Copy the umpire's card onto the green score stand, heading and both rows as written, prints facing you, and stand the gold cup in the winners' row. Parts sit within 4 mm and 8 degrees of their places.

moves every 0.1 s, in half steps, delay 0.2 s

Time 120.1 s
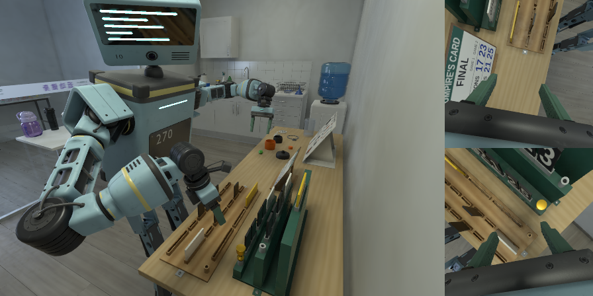C522 R498607385533593517548499412077e415580341 L551591524485594469410500545077e510547599

hold
hold
hold
hold
hold
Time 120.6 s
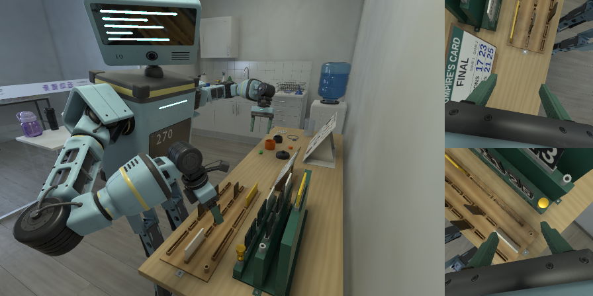C522 R497607386532593517548500412077e415580341 L551591524485594469411500545077e510547599

hold
hold
hold
hold
hold
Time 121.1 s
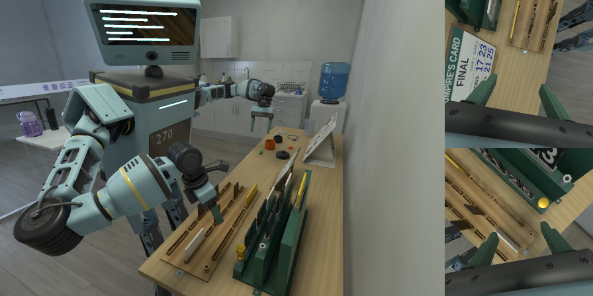C522 R497607386532593517548500412077e415580341 L551590524485594469411500545077e510547599

done
